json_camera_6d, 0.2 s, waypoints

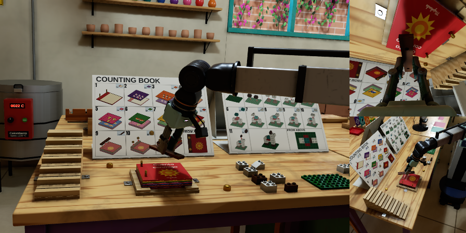R -21 85 944, -32 82 48, -75 8 -65, 21. Camera 1202, 5 -98 -17
{"arm": {"position": [-0.021, 0.085, 0.944], "rotation": [0.571, 0.572, -0.589, -0.755, 0.083, -0.651], "gripper": 0.021}}

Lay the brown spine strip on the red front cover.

{"arm": {"position": [-0.047, 0.088, 0.922], "rotation": [0.417, 0.584, -0.697, -0.874, 0.047, -0.483], "gripper": 0.012}}
